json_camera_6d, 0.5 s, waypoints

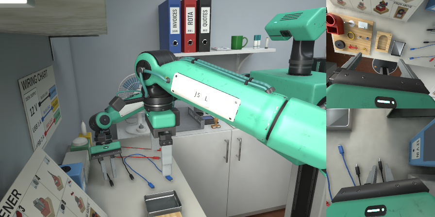R -201 254 858, 20 97 -12, -91 14 -39, 22. L -6 113 537, 3 95 30, -23 -28 93, 110. Base. Camera 523, -3 -96 -29
{"right": {"position": [-0.201, 0.254, 0.858], "rotation": [0.360, -0.184, -0.915, -0.911, 0.144, -0.387], "gripper": 0.022}, "left": {"position": [-0.006, 0.113, 0.537], "rotation": [-0.972, 0.100, -0.214, -0.234, -0.280, 0.931], "gripper": 0.110}, "base": [0.000, 0.000, 0.000]}

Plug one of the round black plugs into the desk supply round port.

{"right": {"position": [-0.201, 0.274, 0.863], "rotation": [0.360, -0.183, -0.915, -0.911, 0.143, -0.387], "gripper": 0.022}, "left": {"position": [-0.006, 0.113, 0.537], "rotation": [-0.972, 0.100, -0.214, -0.234, -0.279, 0.932], "gripper": 0.110}, "base": [0.000, 0.000, 0.000]}
